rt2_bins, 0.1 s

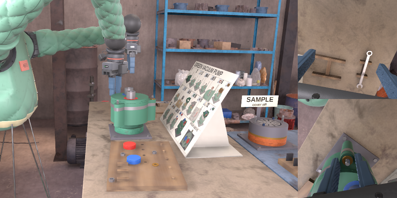R 519 -120 144, 0 0 -100, 60 80 0, 28. L 593 121 207, 0 0 -100, -6 100 0, 110. Camera 508 -1324 389, 12 97 -22, 99 -11 3

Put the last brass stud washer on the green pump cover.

0 128 127 140 128 128 128 191 128 128 128 128 128 128 0
